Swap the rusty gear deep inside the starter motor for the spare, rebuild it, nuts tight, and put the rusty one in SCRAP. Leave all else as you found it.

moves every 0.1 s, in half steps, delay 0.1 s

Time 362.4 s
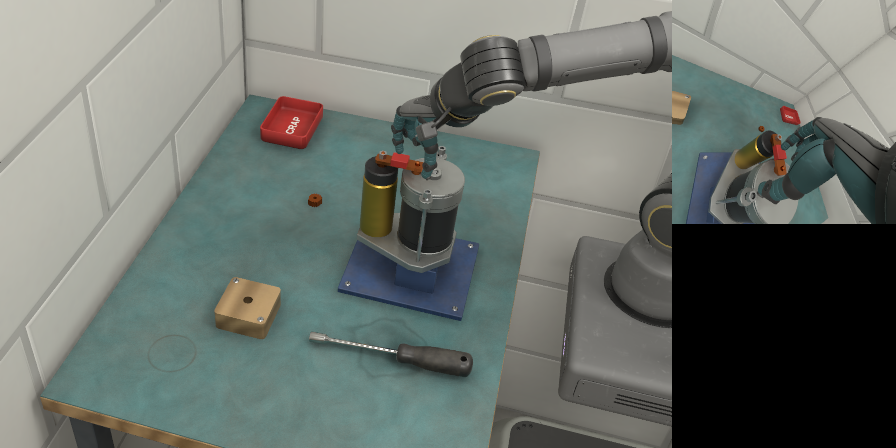C541 R536664474500600500447500585033t513508605i513570606m505537562e631612459

R523504485500448500500
R523502485500448500500
R523502485500448500500
R523504485500448500500
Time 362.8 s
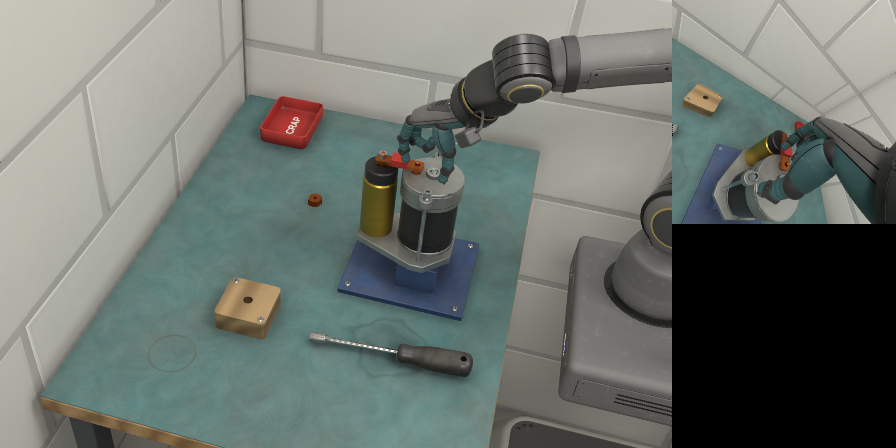C541 R540665472500600500425500566033t513508605i513570606m505537562e640613454

R523506485500448500500
R521510484500448500500
R518520486500456500500
R514528490500466500500
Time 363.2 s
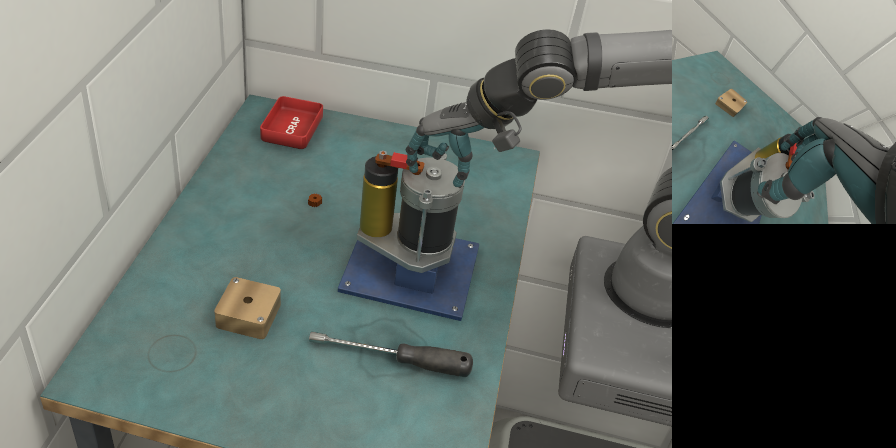C541 R544666469500600500410500543033t513508605i513570606m505537562e647614455

R508526495500478500500
hold
hold
hold
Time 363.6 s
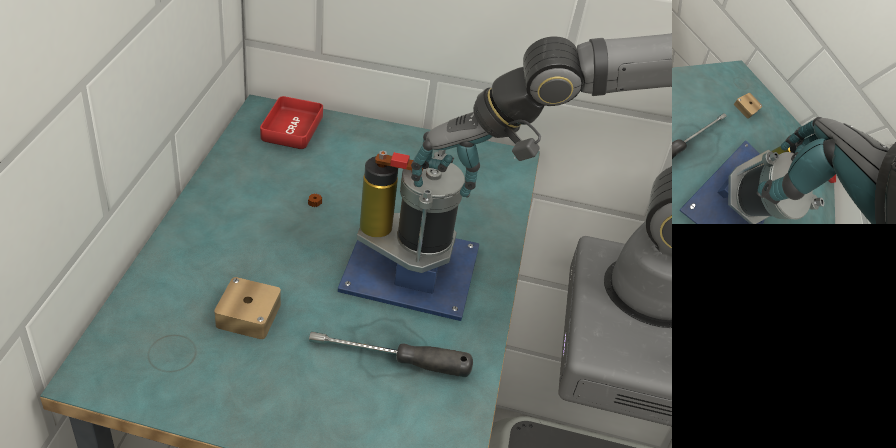C541 R545669467500600500404500529033t513508605i513570606m505537562e649615457

hold
hold
R499510502
R502516501
R506518500
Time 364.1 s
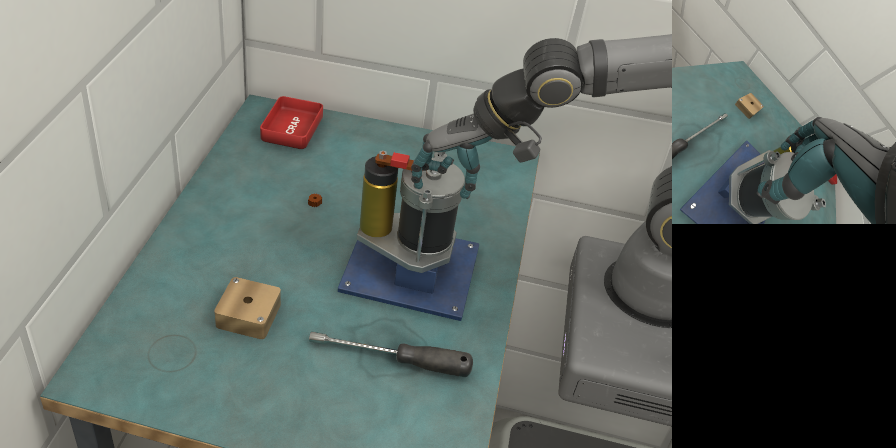C541 R546670467500600500404500528033t513508605i513570606m505537562e649615457

R511512500
R519506501
R526504505
R528502506
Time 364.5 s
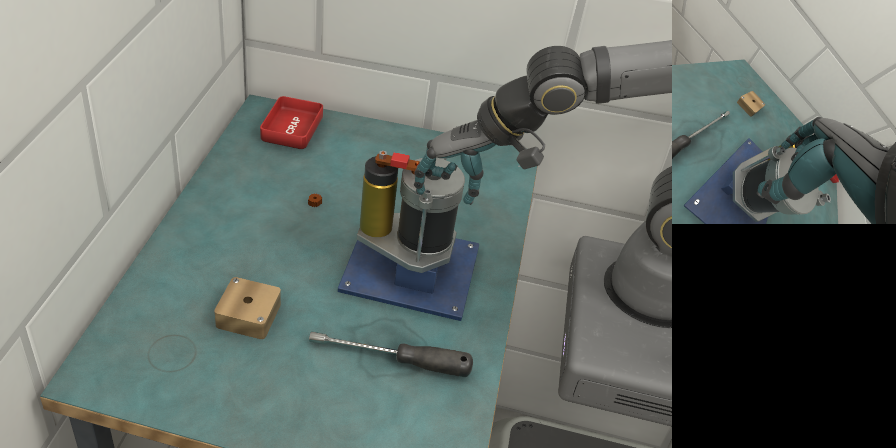C541 R547672467499600500404499528035t513508605i513574606m505537562e651615456

R528502506i500495500
R521500501499500497500i500491500
R510500495i501489500
R497500490i501491500
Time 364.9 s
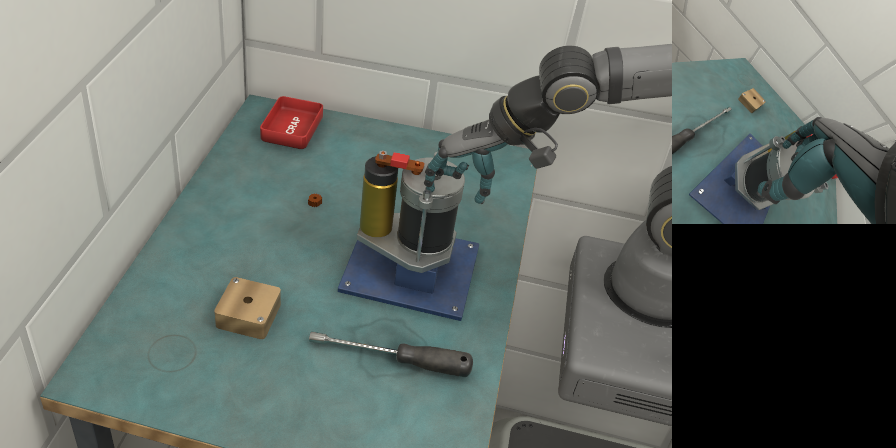C541 R551672468500600500404500528034t513508605i512572605m505537562e655616456

R487500489i500498500
R478500490i500502500
R474500490i500504500
R471500493i500506500
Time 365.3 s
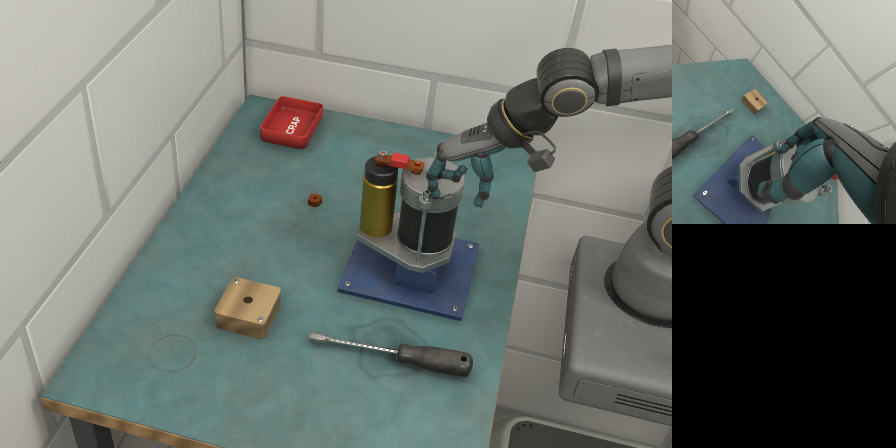C541 R550672466500600500404500528030t513508605i513564605m505537562e653616456

R472500496i500510501
R478500502i500514501
R486500510i499516500
R501500513i499510499
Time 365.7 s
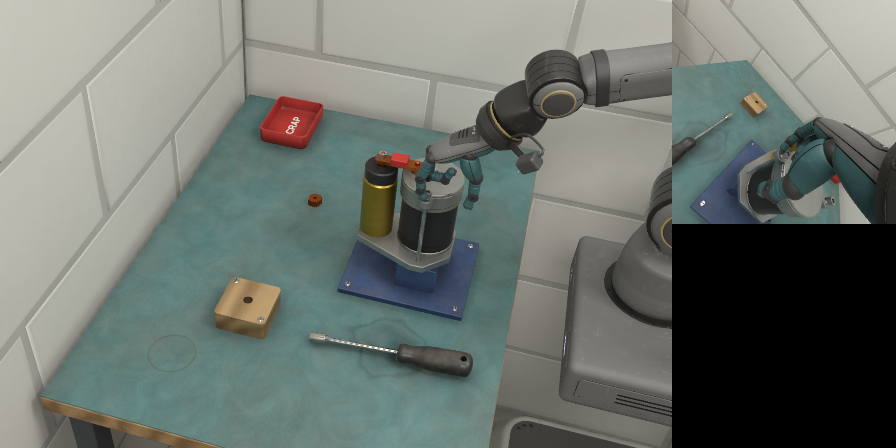C541 R546672465501600500404501528034t513508605i513571606m505537562e650615456

R510500512i499500500
R518500513i500495500
R523500513
R525500512i500495500
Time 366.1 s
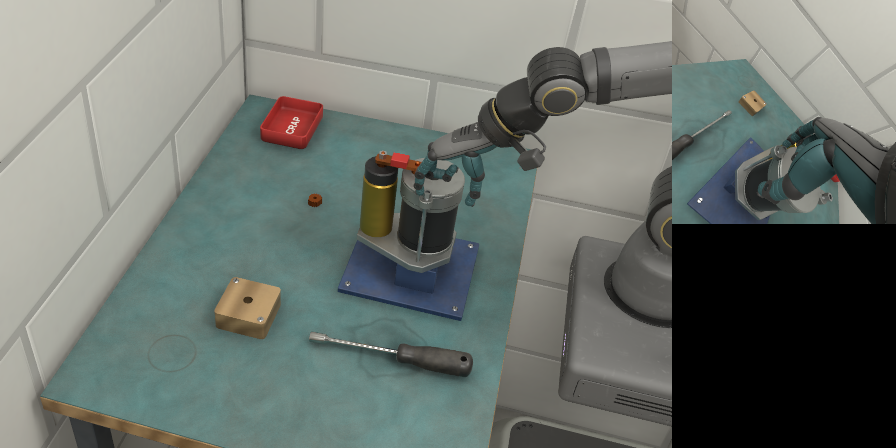C541 R548672467500600500404500528036t513507605i513576605m505537562e651615456

R525500507i501493500
R519500501i501491501
R510500495i501489501
R497500490
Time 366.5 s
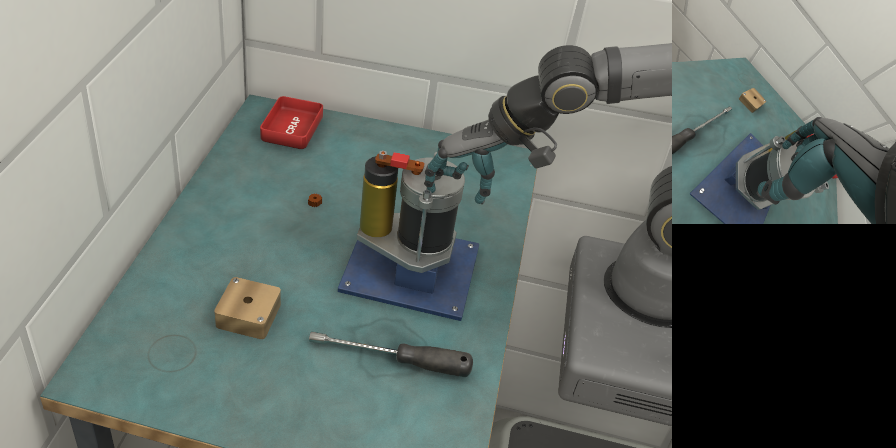C541 R551672468500600500404500528034t513507605i512571605m505537562e654616456

R487500489i501497500
R478500490i500502500
R474500490i500504500
R473500492i500507500
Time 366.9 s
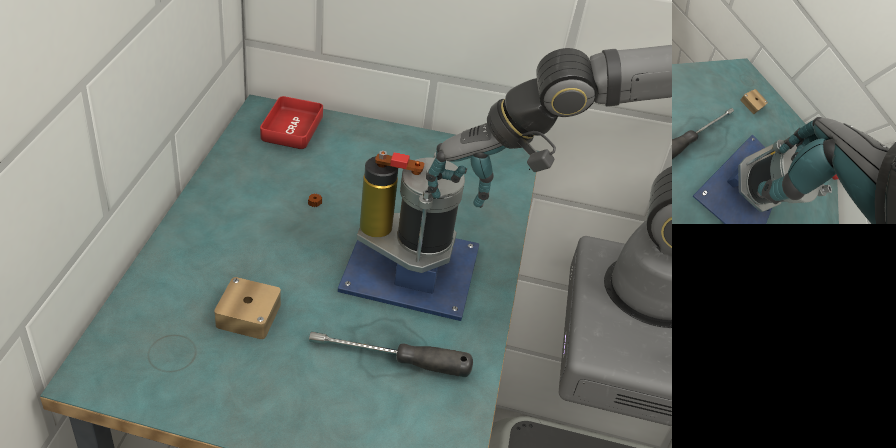C541 R550672466500600500404500528030t513508605i513564605m505537562e653616456

R472500496i500510500
R478500502i500514500
R486500510i499516500
R500500513i499510499
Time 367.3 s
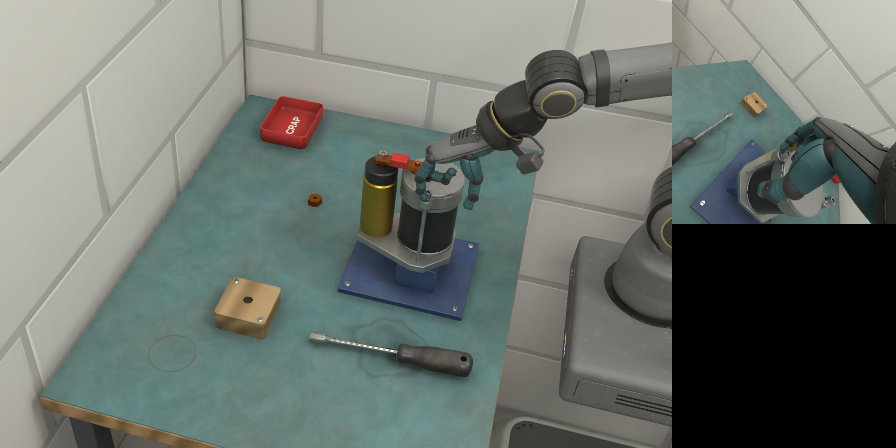C541 R546672465501600500404501528034t513508605i513571605m505537562e650615456

R510500512i499500500
R518500513i500496500
R525500514i500494501
R526500510
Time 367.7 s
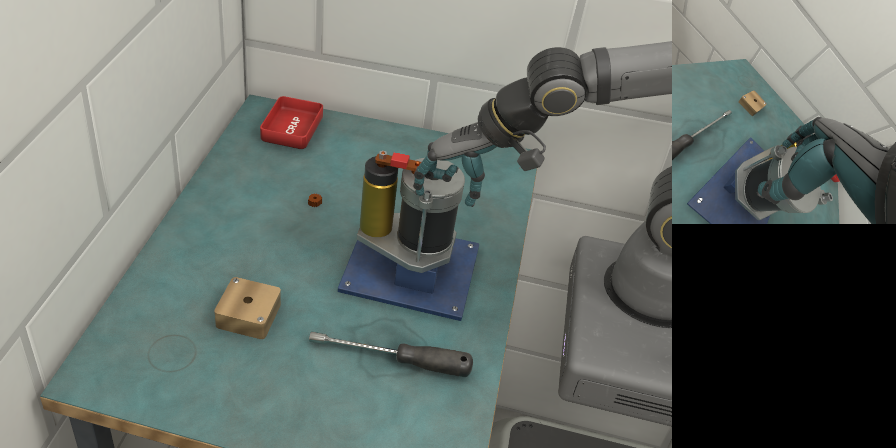C541 R548672467500600500404500528036t513507605i513576605m505537562e651615456

R525500507i500493501
R517500500i501490500
R508500495i502489500
R497500490i502492500
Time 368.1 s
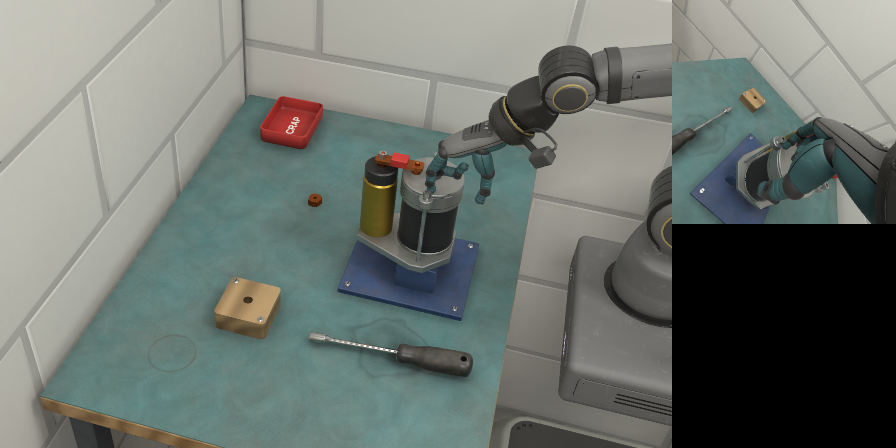C541 R551672468500600500404500528034t513507605i512571605m505537562e654616456

R486500491i500499500
R480500490i500503500
R474500490
R473500492i500507500
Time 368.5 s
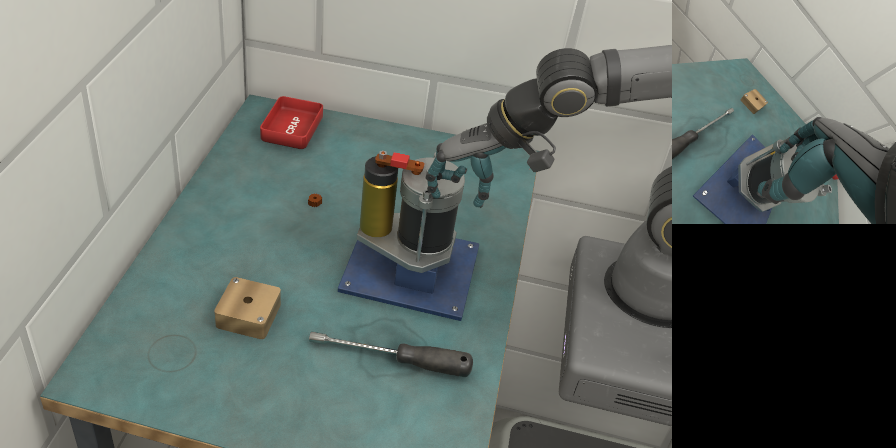C541 R550672466500600500404500528030t513508605i513564605m505537562e653616456

R472502496i500510501
R478500502i499513501
R486500510i499515500
R500500513i499509499
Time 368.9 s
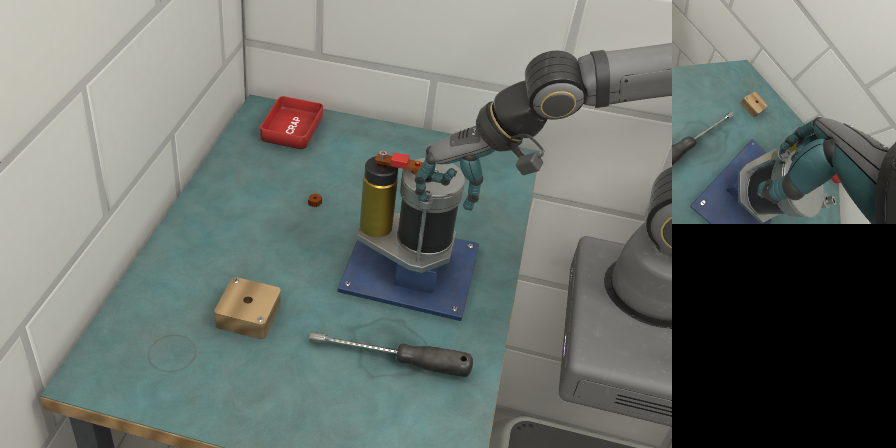C541 R546673465501600500404501528034t513508605i513572606m505537562e650615456

R510500512i500499500
R518500513i500496500
R525500514i500495500
R525500512i500495500
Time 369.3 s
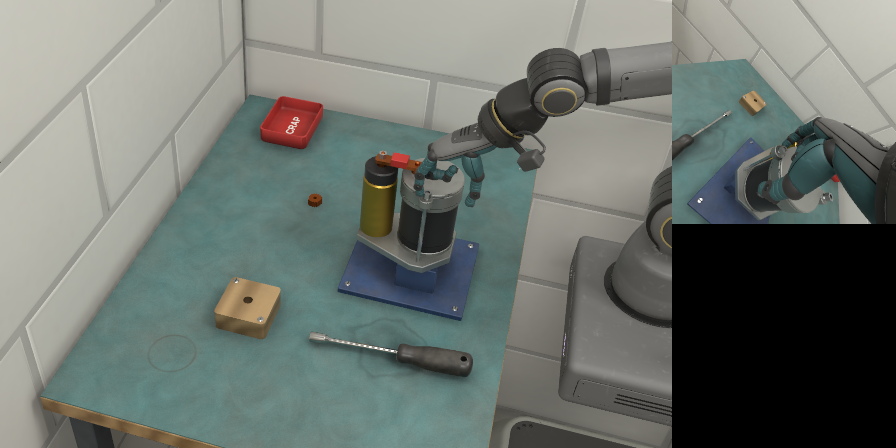C541 R548673467500600500404500528036t513507605i513576605m505537562e651615456

R525500507i500492500
R519500501i500490501
R510500495i501489501
R497500490i501493500
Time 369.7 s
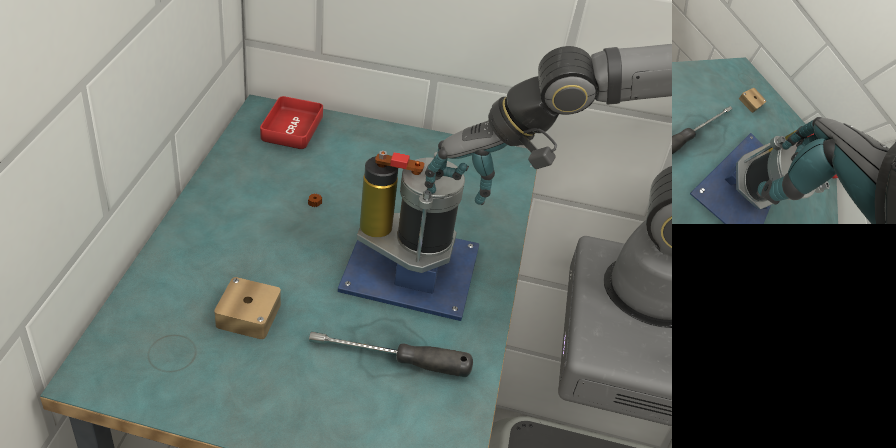C541 R551673468500600500404500528034t513507605i512571605m505537562e654616456

R486500491i501500500
R478500490i500503500
R474500490
R471500491i500506500
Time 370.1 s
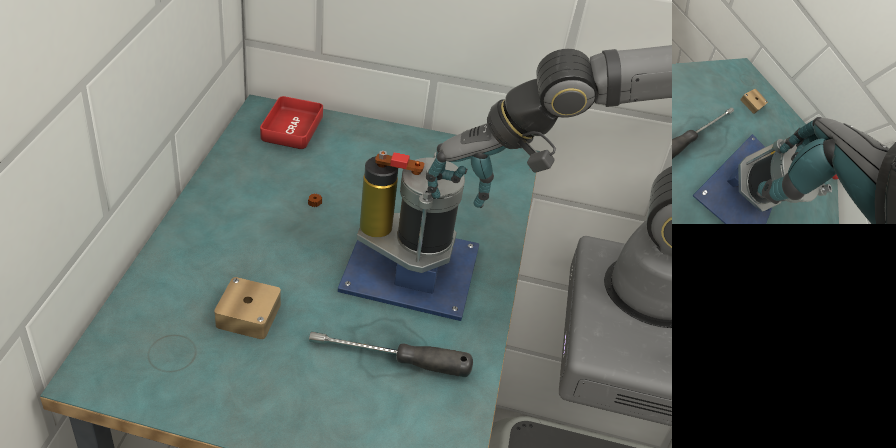C541 R550673466500600500404500528030t513508605i513564605m505537562e653616456

R472500496i500509500
R478502502i500513500
R485500507i499516501
R500500513i499513500
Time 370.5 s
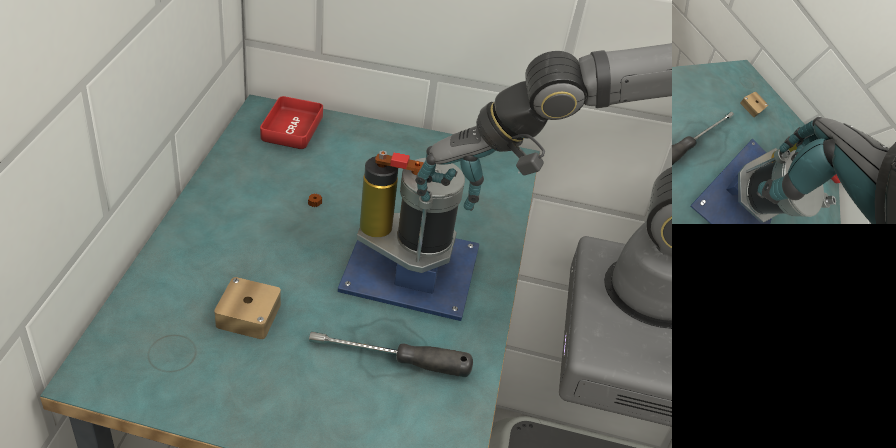C541 R546673465500600500404501528033t513508605i513569605m505537562e650615456

R510498512i500502500
Ri500496500
R506500507i500494500
hold
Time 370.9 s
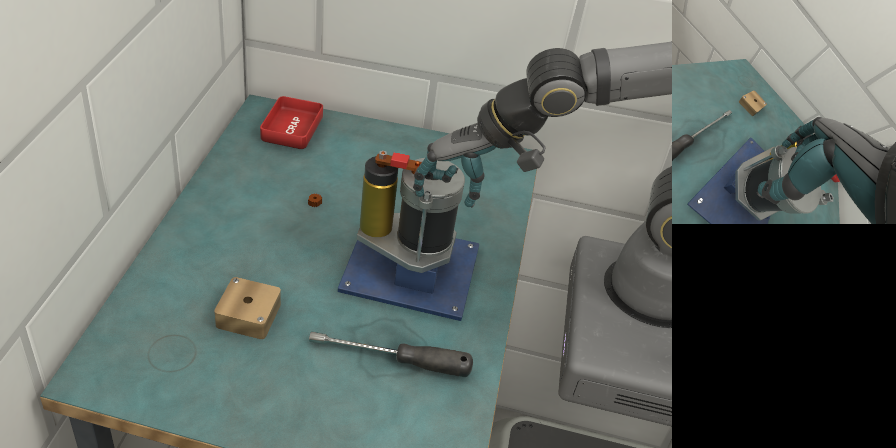C541 R547673467500600500404500528036t513507605i513575605m505537562e650615456

Ri500495500
Ri500494500
Ri500493500
R503500503
R511500506i500492500
R518500509i499492500
R524500509i499491500
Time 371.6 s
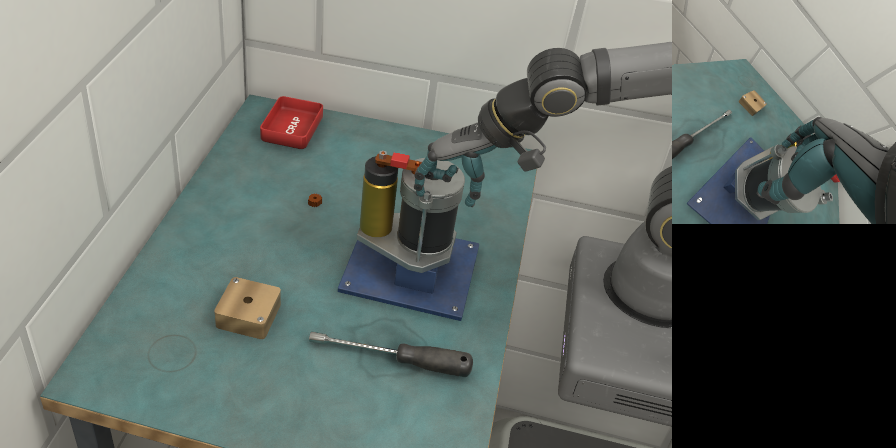C541 R548673467500600500404500528036t513507605i513575605m505537562e651615456

R526500505i499489500
Ri501487500
R510498495i502490500
R497500492i501500500
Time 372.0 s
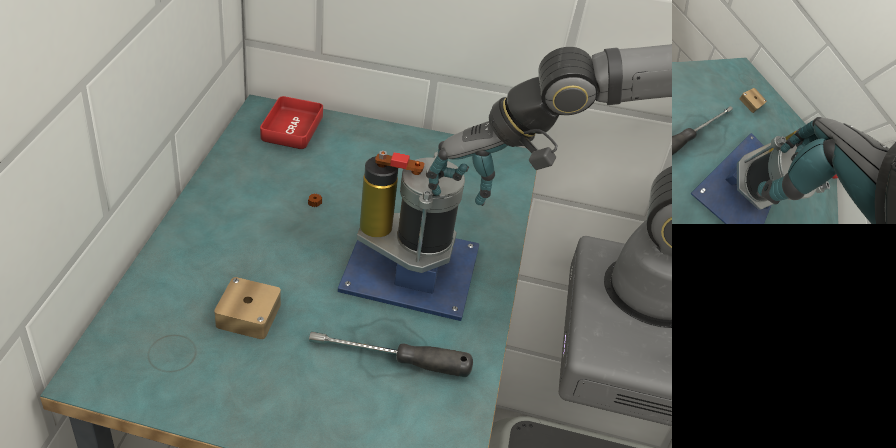C541 R551673468500600500404500528031t513507605i512565605m505537562e654616456

R488500491i500505500
R478500490i500507500
R474500490
R471500491
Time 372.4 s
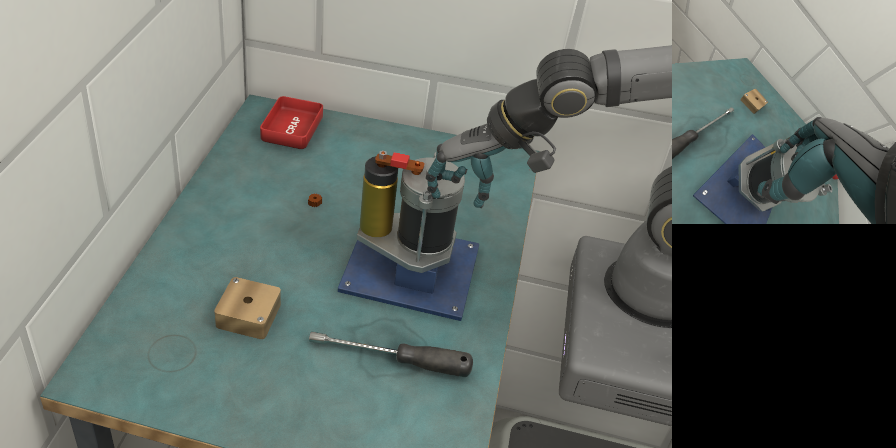C541 R550673466501600500404501528030t513508605i513564605m505537562e653616456

R472500496i500509501
R478500502i500513501
R485500507i500517501
R500500513i499513500
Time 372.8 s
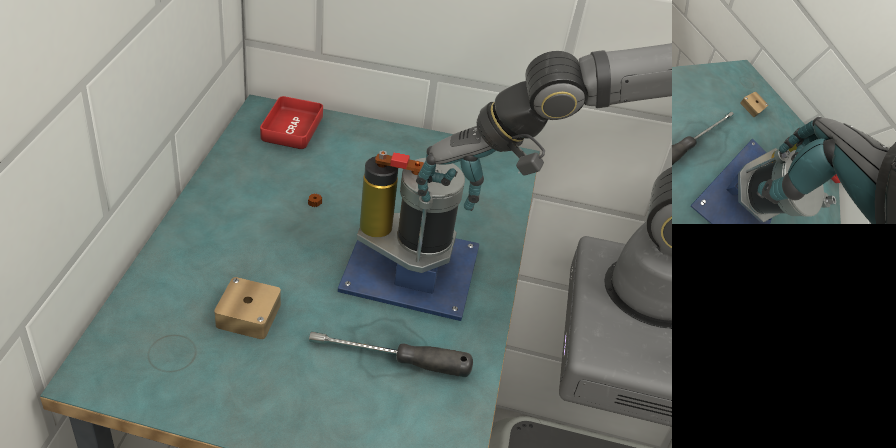C541 R546673465501600500404501528033t513508605i513569606m505537562e650615456

R510500512i500502500
R518500513i500496500
R523500513i500494500e524510488
R524500511
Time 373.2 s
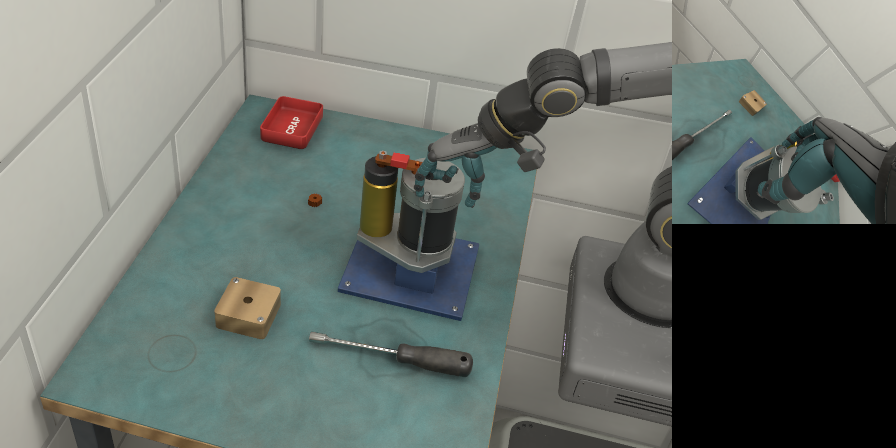C541 R548673467500600500404500528036t513507605i513576606m505537562e651615456

R525500507i499492500
R520500503i499489500
R512500496i501488500
R499500491i502490500
